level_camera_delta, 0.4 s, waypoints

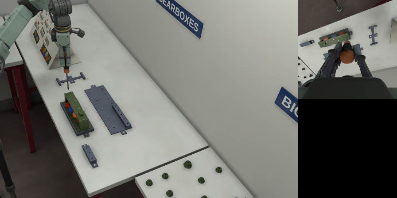R -281 857 1194, 0 100 0, -19 0 98, 31. Base. Camera 1921, 6 66 75, 100 -9 0

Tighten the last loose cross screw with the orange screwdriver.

R510510506500488500471 B500500500
